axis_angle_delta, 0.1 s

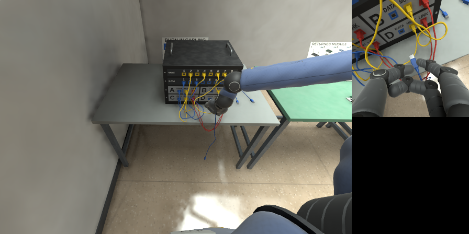R 747 -417 910, 56 -18 -81, -60 -76 -25, 0, tips 0 -2 167, 15 24 178, -15 -25 119. Base. Head -14 46. Camera 134 -27 1571, 67 -16 -73, -24 -97 0

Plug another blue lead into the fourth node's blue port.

position: 1.1 -0.2 -0.7; rotation: 0.68 -0.60 0.42 0.3; thumb: 0.0 1.5 -1.0; index: 0.0 -2.1 -0.7; middle: 0.0 0.0 0.0
head: 0.1 0.0
